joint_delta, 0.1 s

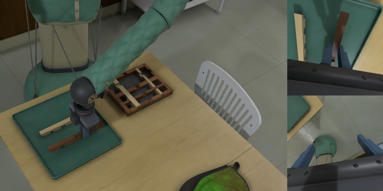R joints 123 69 -98 121 -69 103 -127, 591 -374 313, 0 0 -100, 0 -100 0, 110. L joints 112 17 -125 88 114 -65 173, 846 -1 52, 0 0 -100, 91 41 0, 15. Torso joints 483. Camera 1646 -98 1120, -64 24 -73, 22 97 12

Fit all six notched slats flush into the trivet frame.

R500500500500500500500500 L513518512520498484430485
